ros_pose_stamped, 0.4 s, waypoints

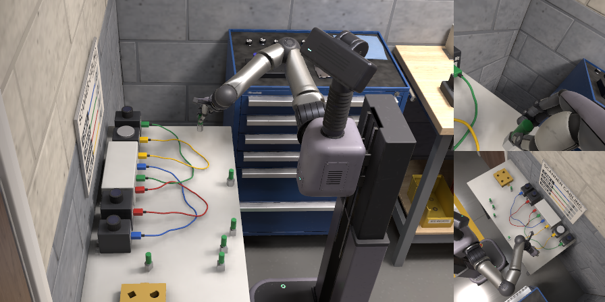R 416 -331 121, 35 0 -94, 0 -100 0, 9, tips 13 27 104, 20 48 105, 4 49 105, -8 35 47. Base. Camera 485 1264 1311, -8 -76 -64, -100 6 5
pose: {position: {x: 0.4157, y: -0.3311, z: 0.1215}, orientation: {x: -0.984, y: 0.000, z: -0.179, w: 0.001}}
gripper: {position: 0.0087}
thumb: {thumb_x: 0.0127, thumb_y: 0.0274, thumb_z: 0.1039}
index: {index_x: 0.0197, index_y: 0.0482, index_z: 0.1048}
middle: {middle_x: 0.0044, middle_y: 0.0492, middle_z: 0.1047}
ring: {ring_x: -0.0084, ring_y: 0.0355, ring_z: 0.0474}
base: {forward: 0.0000, left: 0.0000, turn_left: 0.000}

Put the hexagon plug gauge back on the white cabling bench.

pose: {position: {x: 0.4345, y: -0.3081, z: 0.0836}, orientation: {x: -0.984, y: 0.000, z: -0.179, w: 0.001}}
gripper: {position: 0.0000}
thumb: {thumb_x: 0.0136, thumb_y: 0.0397, thumb_z: 0.1001}
index: {index_x: 0.0192, index_y: 0.0435, index_z: 0.1028}
middle: {middle_x: 0.0044, middle_y: 0.0424, middle_z: 0.1018}
ring: {ring_x: -0.0084, ring_y: 0.0352, ring_z: 0.0476}
base: {forward: 0.0001, left: 0.0000, turn_left: 0.001}
